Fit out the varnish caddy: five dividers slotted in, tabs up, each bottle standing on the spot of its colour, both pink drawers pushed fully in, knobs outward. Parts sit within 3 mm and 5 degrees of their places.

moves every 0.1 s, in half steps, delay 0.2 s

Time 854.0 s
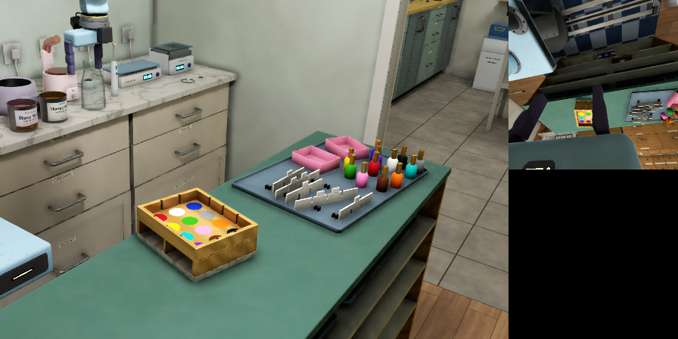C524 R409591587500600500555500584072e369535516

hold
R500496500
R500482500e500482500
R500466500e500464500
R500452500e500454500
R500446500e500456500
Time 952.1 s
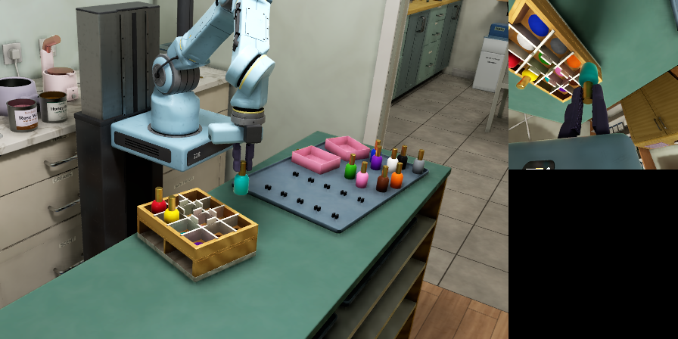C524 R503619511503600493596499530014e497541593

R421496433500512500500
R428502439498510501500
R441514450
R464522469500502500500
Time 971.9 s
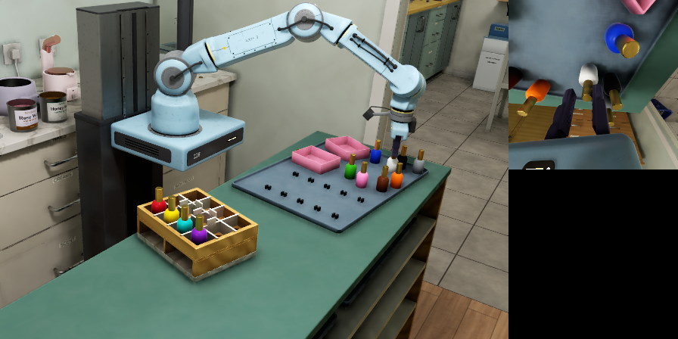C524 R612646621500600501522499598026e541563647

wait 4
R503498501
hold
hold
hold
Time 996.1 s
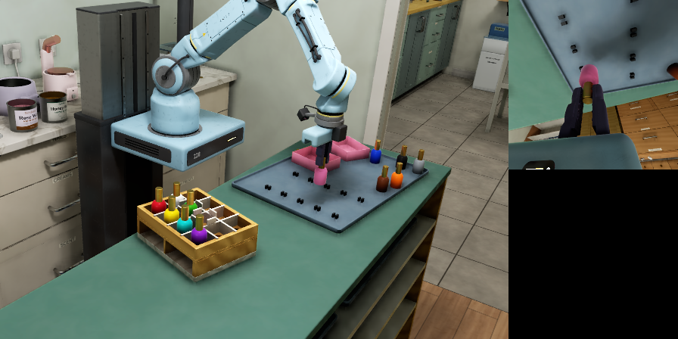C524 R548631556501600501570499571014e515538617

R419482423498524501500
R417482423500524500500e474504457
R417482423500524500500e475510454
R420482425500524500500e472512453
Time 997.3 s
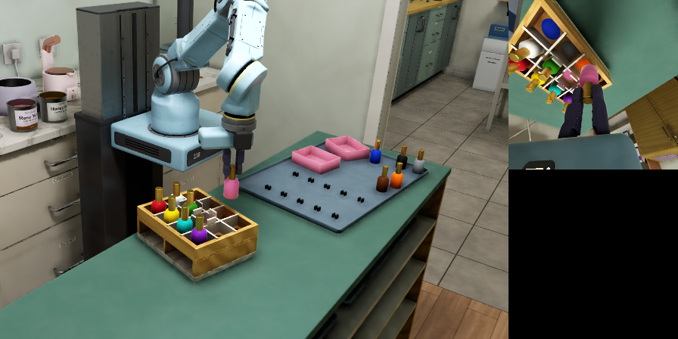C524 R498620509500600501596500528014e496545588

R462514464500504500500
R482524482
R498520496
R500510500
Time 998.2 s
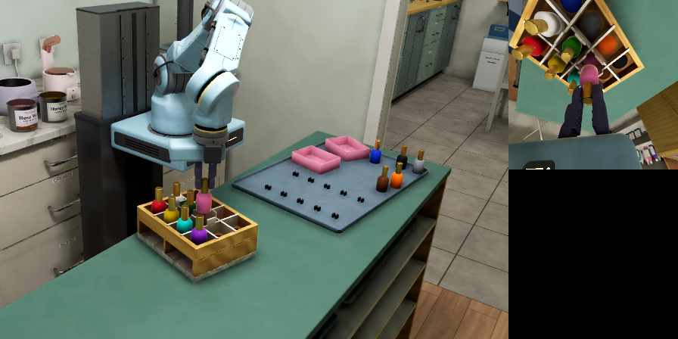C524 R487623498500600501598500521014e488553577

R503546501
R501546502
R500536500
R500522500
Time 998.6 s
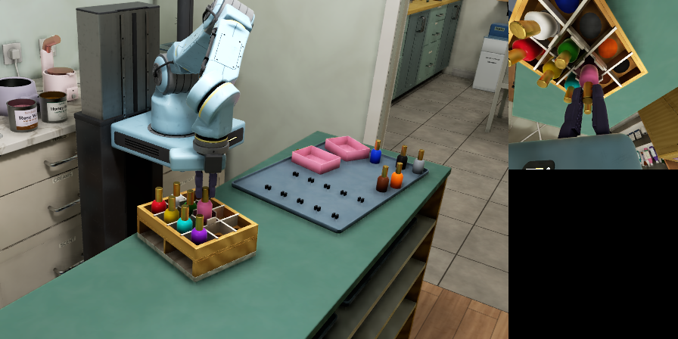C524 R487631499500600501598500522014e490556576

R498510501
hold
hold
hold
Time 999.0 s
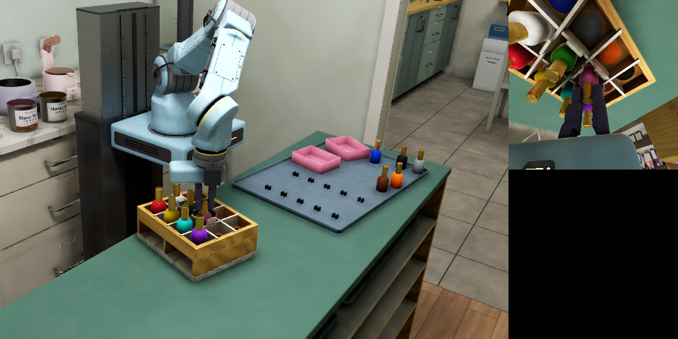C524 R487635499500600500598500522014e490557575

R502502499500500500512
hold
hold
hold
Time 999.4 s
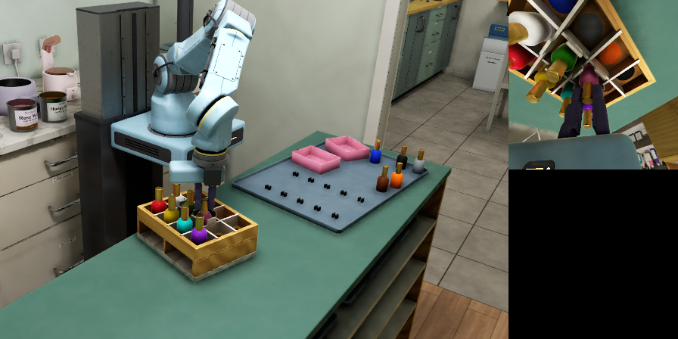C524 R487635499500600501598500522022e490557575

R500490500
R500474500
R507458506e505482513
R517450515e511476521
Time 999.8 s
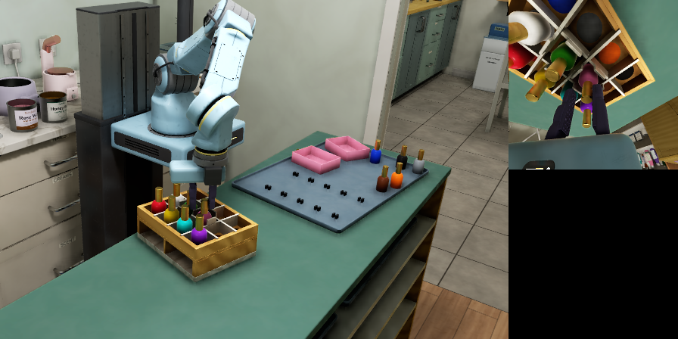C524 R487634499500600501598500521026e490557575

R538458530500496500500e520470533
R563476550500490500500
R582494564500484500500
R588502568500480500500
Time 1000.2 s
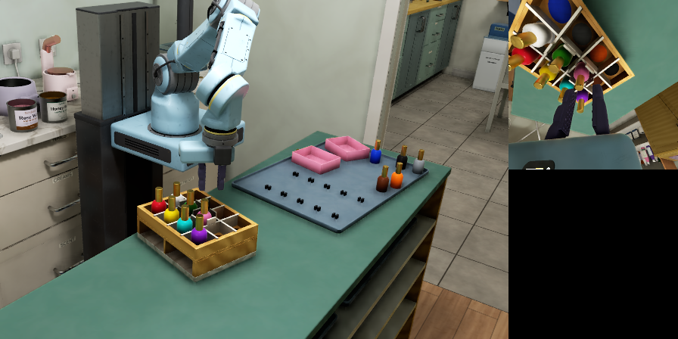C524 R493625503500600500597500523026e492552580

R586504569500478500500
R586506569500478500500
R589506572502476499500
R587504571502476499500e538488551
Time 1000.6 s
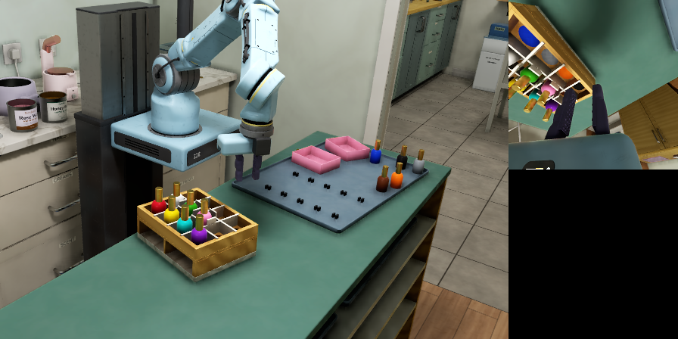C524 R512625518500600500593500537026e501545592

R586504569500476500500
R586504569500478500500
R583504568500478500500
R586504569500476500500
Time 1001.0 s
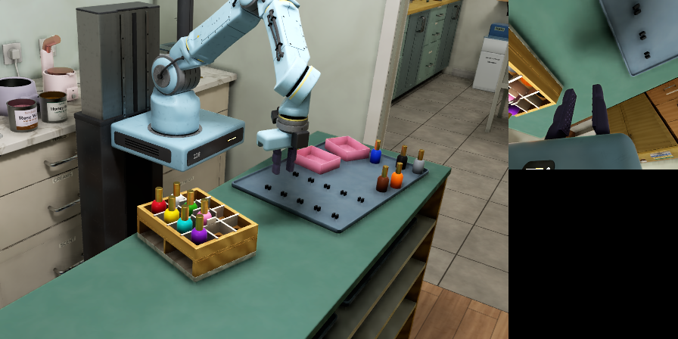C524 R531626533500600501584499554026e509542603

R588506568500476500500
R589506570500476500500
R586504569500478500500
R586504569500478500500
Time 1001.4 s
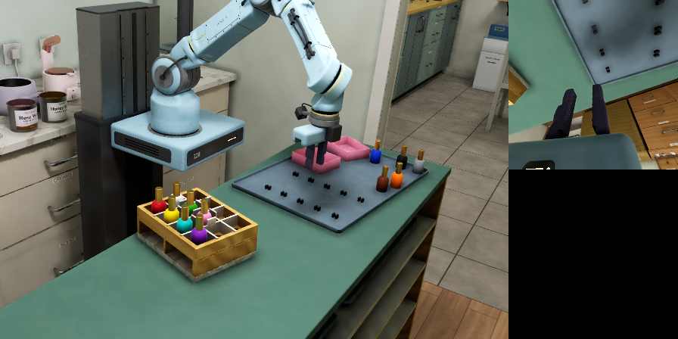C524 R552627550500600500572500569026e516541614

R586504569500478500500
R586504569500478500500e535520538
R585506567500476500500
R586506569500476500500
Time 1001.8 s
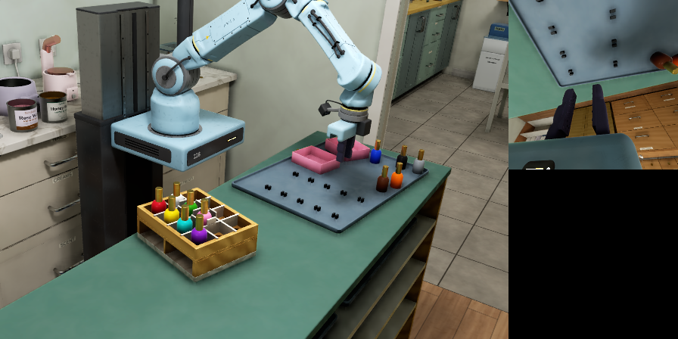C524 R568628563500600500561500579026e521543620

R585504567502480499500
R583504568502482499500
R576510560500486500500
R564520552499490498500
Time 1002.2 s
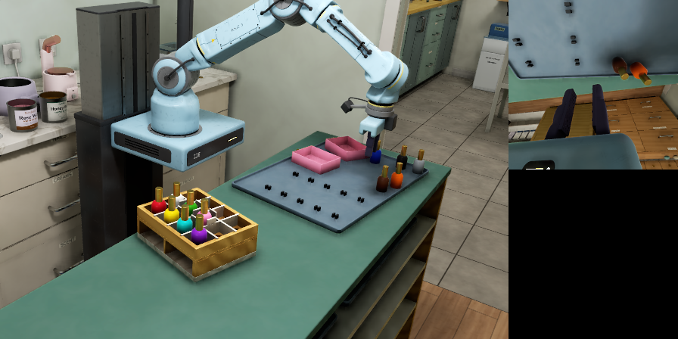C524 R587629578500600501548499588026e528549627

R540526534
R519528514
R505520502500500500500
R500510500
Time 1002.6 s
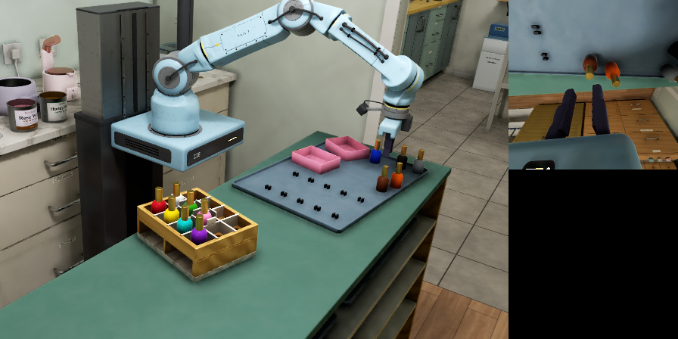C524 R598633587500600501542500591026e534556631

hold
hold
hold
R499510498
R500520500
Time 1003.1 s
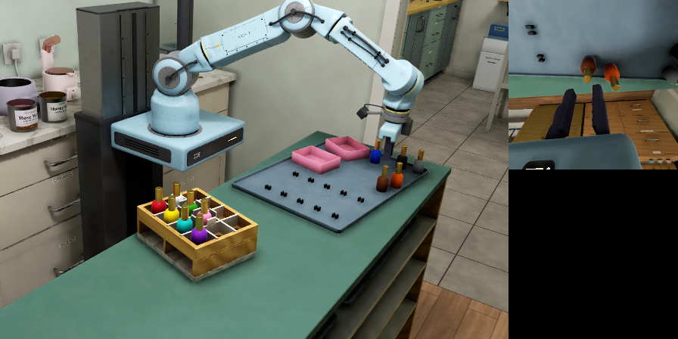C524 R599635588500600501542500591026e535557631

R500526500
R500524500
R499530498
R499536498
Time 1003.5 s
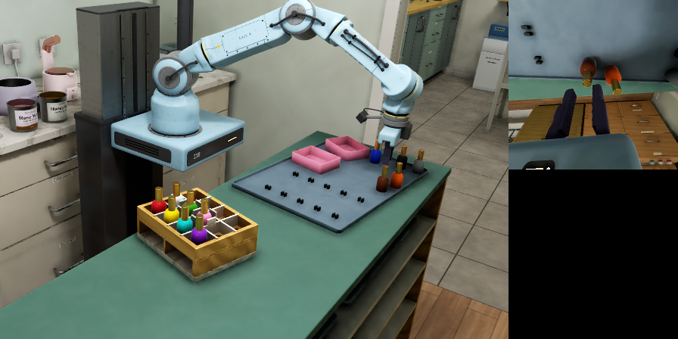C524 R599639588500600501542500591026e536559630

R499530498
R499520498
hold
R500504500
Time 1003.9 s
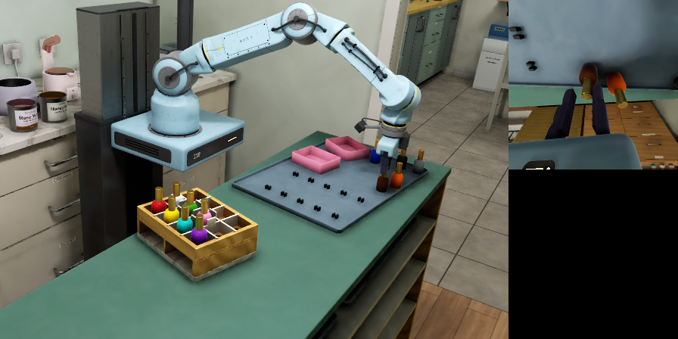C524 R599645587500600501542500591026e537562630

hold
hold
R500500500500500500474
hold
hold
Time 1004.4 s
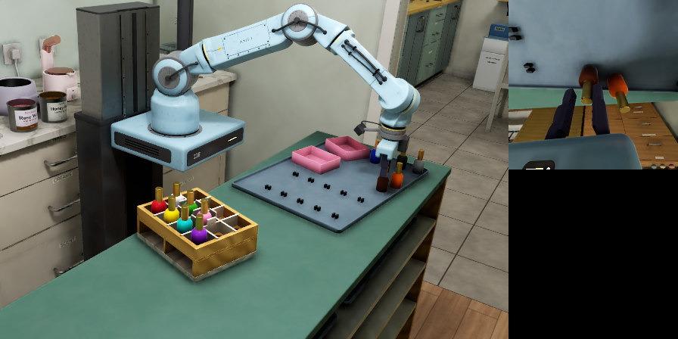C524 R599647587500600501542500591026e538562629

hold
hold
hold
hold
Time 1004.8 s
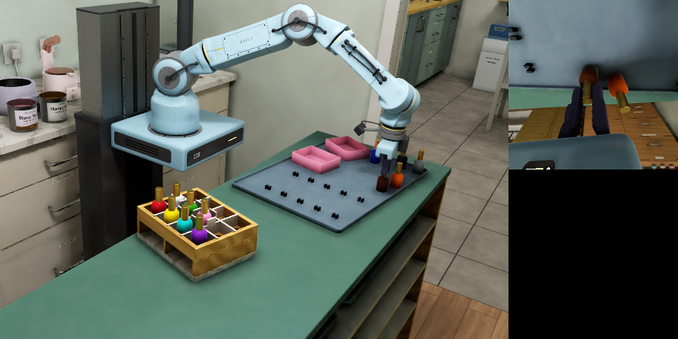C524 R598647587500600501542500591014e538562629

hold
R500490500e501498508
R497476499
R487462488
R468458468500504500500
R447464448500508500500
R431474435500512500500
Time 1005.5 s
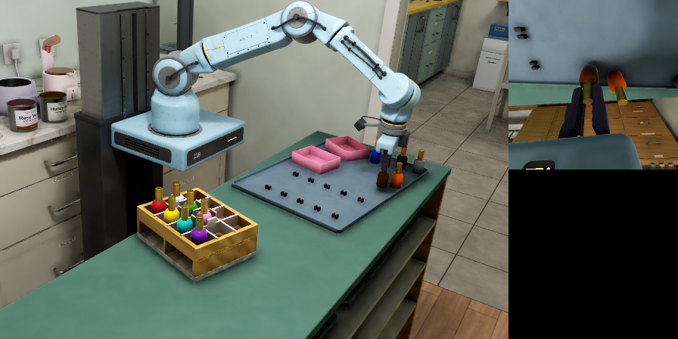C524 R597642586500600500542500591014e537560630

R423480428500516500500
R423482428500518500500
R421484426500522500500
R421484426501522502500
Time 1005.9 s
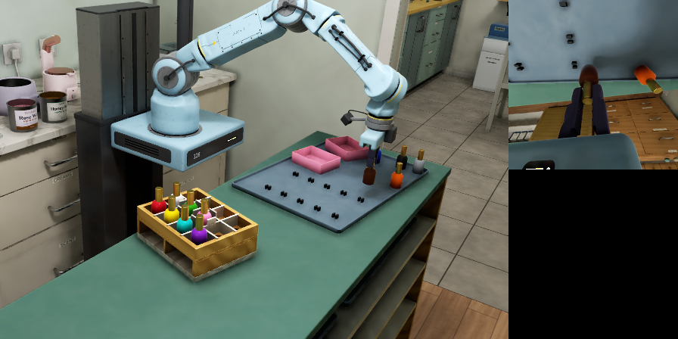C524 R584636573500600500550499587014e530552624

R422484426501522502500
R422484426500522500500e473488466
R423484428500522500500e474490467
R421482426498522501500e472492462
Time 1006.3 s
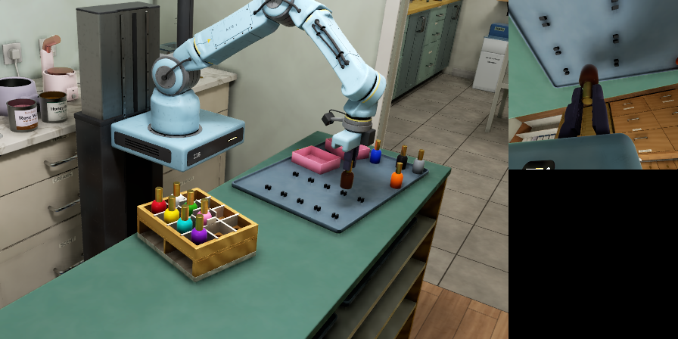C524 R567633557500600501563499578014e523547616

R421484426500522500500e471496460
R422484426500522500500
R422484424500522500500
R422484426500520500500
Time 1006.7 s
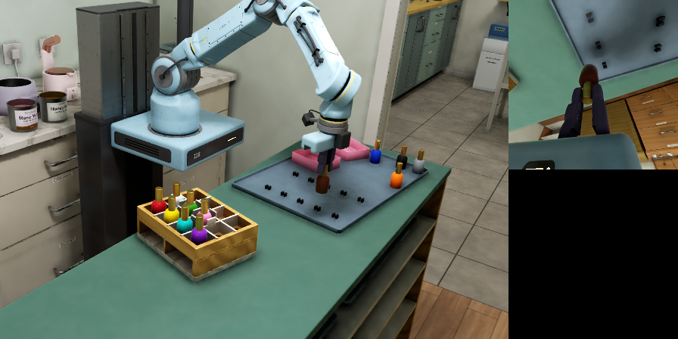C524 R550629541500600501575499566014e517546608

R422484430500520500500
R421482426498522501500
R423482428500522500500
R422484426500522500500
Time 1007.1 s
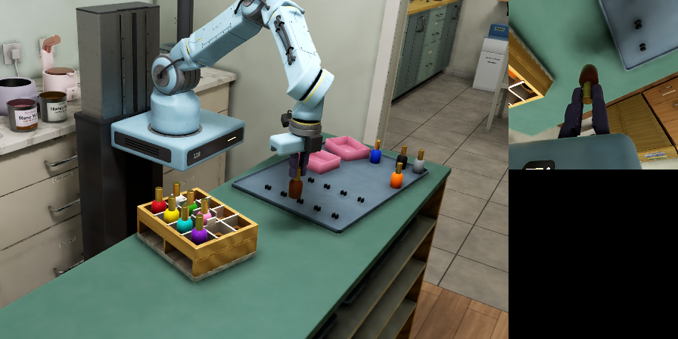C524 R533626525500600501585499553014e509547598

R422486426500522500500
R421484426500522500500
R421484428500520500500e460536445
R423484428498518501500
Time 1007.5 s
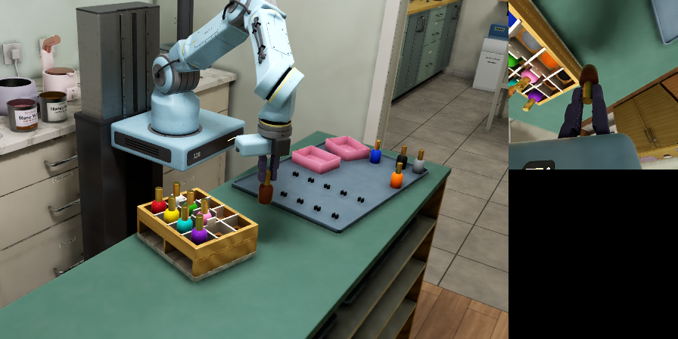C524 R516622509500600501592499538014e501551586

R432492435500512500500
R445504449500506500500
R466516469500504500500
R485522484
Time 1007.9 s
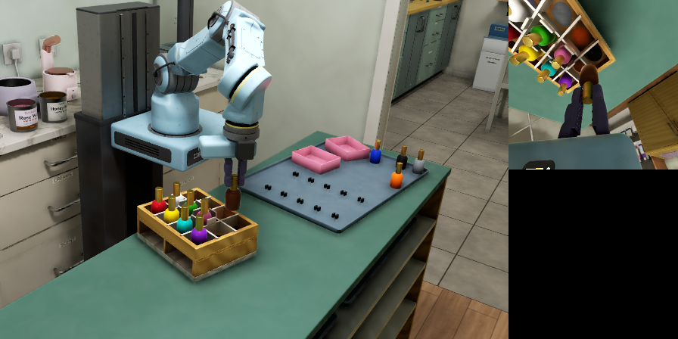C524 R500619494500600501596500526014e491559574

R496520495
R500510500
hold
hold
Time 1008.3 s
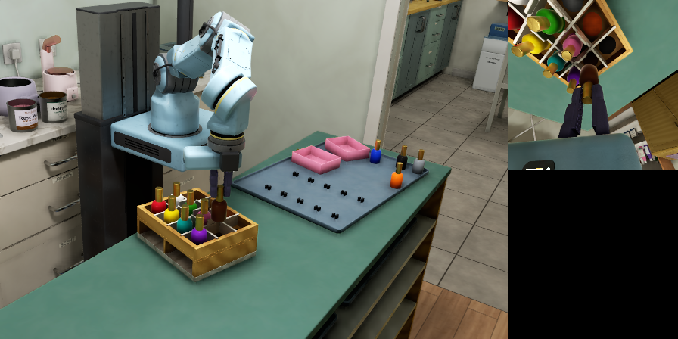C524 R495623490500600501597500525014e488564570

R501516502
R502532504497500499500
R503544501
R502546499
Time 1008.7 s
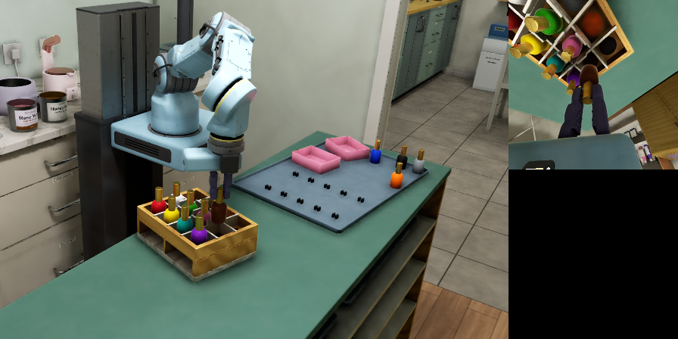C524 R495625490500600500597500525014e488564570

R500540500
R500524500
R500508500
hold
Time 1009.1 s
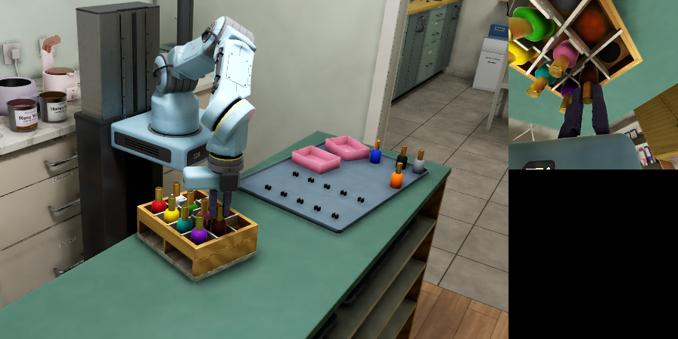C524 R495634490501600500597499525014e490566570

hold
R498502501500500500512
hold
hold
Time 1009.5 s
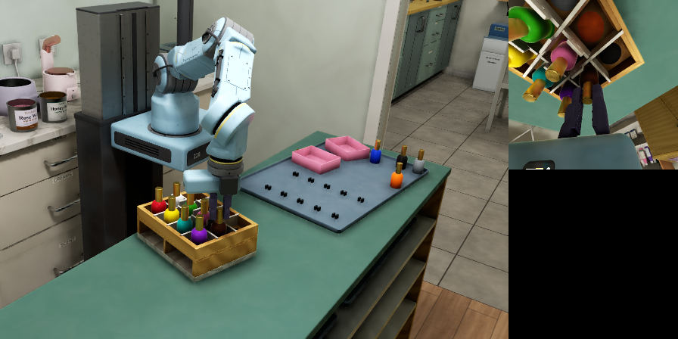C524 R495635490501600499597499525014e490566570

hold
R500496500
R503484501
R503468503
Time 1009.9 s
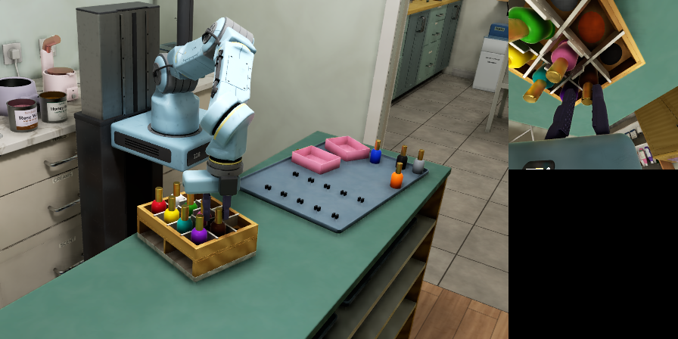C524 R495635490501600500597499525026e490566570

R508454510
R515448522500498500500
R533464545500496500500
R551484568500492500500e546448559
